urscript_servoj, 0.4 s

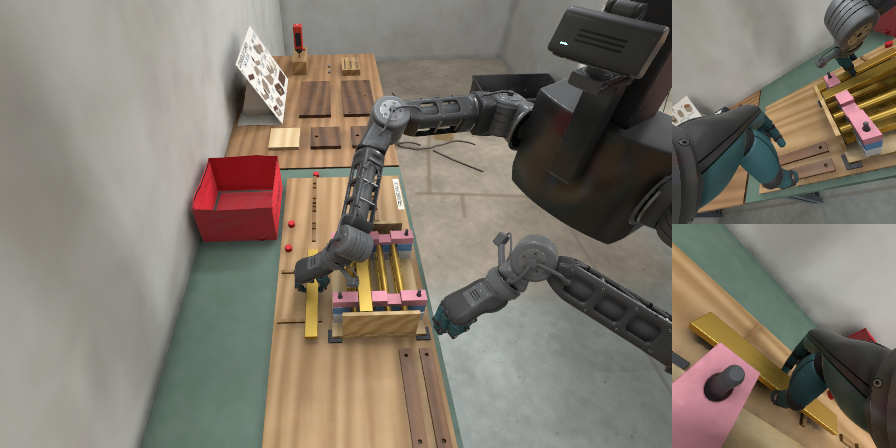R joints 96 26 -117 76 62 -73 87, 672 -215 821, -9 -16 -98, 87 -50 0, 16, tips 15 24 124, 15 67 126, 6 44 66, -10 41 58. L joints 84 49 -78 120 60 -78 57, 514 116 966, 0 0 -100, -97 26 0, 26, tips 15 -18 124, 15 -76 125, 6 -43 74, -10 -40 66. Torso joints 252. Base. Camera 937 372 1698, -36 -61 -70, -86 52 -1
servoj([1.6749, 0.4453, -2.0450, 1.3230, 1.0739, -1.2671, 1.5209]) # right
rq_move(213) # right
set_thumb([0.015, 0.024, 0.124]) # right
set_index([0.015, 0.067, 0.126]) # right
set_middle([0.006, 0.044, 0.066]) # right
set_ring([-0.010, 0.041, 0.058]) # right
servoj([1.4682, 0.8591, -1.3549, 2.1016, 1.0452, -1.3588, 0.9904]) # left
rq_move(185) # left
set_thumb([0.015, -0.018, 0.124]) # left
set_index([0.015, -0.076, 0.125]) # left
set_middle([0.006, -0.043, 0.074]) # left
set_ring([-0.010, -0.040, 0.066]) # left
set_torso([0.252])
set_base([0.000, 0.000, 0.0000])

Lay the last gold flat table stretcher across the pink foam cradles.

servoj([1.8007, 0.4882, -1.9933, 1.3989, 1.1496, -1.3722, 1.4531]) # right
rq_move(252) # right
set_thumb([0.016, 0.035, 0.122]) # right
set_index([0.017, 0.056, 0.123]) # right
set_middle([0.006, 0.045, 0.063]) # right
set_ring([-0.010, 0.042, 0.055]) # right
servoj([1.4661, 0.8598, -1.3564, 2.1021, 1.0417, -1.3565, 0.9912]) # left
set_thumb([0.014, -0.018, 0.124]) # left
set_middle([0.006, -0.043, 0.073]) # left
set_ring([-0.010, -0.040, 0.065]) # left
set_torso([0.253])
set_base([0.000, 0.000, -0.0003])
